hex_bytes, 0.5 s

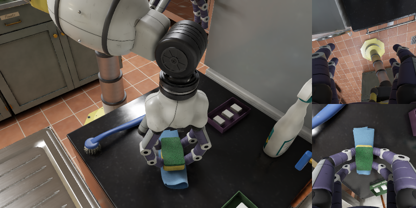R 49 577 396, 0 100 -1, 99 0 12, 49, tips 29 -36 234, 29 39 234, -29 38 234, -29 -38 234. L 82 440 898, 0 100 0, -92 0 -39, 202, tips 29 117 235, 29 -117 234, -29 -117 234, -29 117 234. Camera 1467, 0 70 72, 100 0 0

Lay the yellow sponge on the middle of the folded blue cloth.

8027FC84D800800800C4B8007B88078008468058008448068007BA806800801800800800800000800800800800800800800800800800800800
